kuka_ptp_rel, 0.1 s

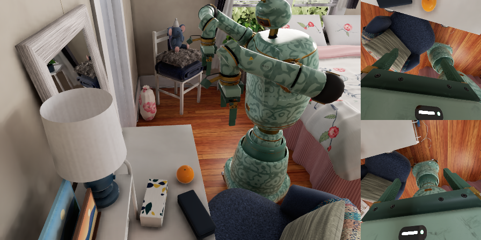R joints 132 13 -95 99 -94 107 -130, 414 0 336, -1 0 -100, 0 -100 0, 110. L joints 165 70 -136 104 162 -132 77, 412 422 342, -7 0 -100, 0 -100 0, 110. Torso joints 250. Camera 644 1112 797, -8 -82 -57, -100 9 1

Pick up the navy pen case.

R: PTP_REL {A1 0.59, A2 0.04, A3 0.38, A4 0.66, A5 0.04, A6 0.02, A7 0.71}
L: PTP_REL {A1 0.73, A2 0.37, A3 -0.39, A4 0.52, A5 -0.55, A6 0.46, A7 -0.18}
SET_torso({t1 -8.7})
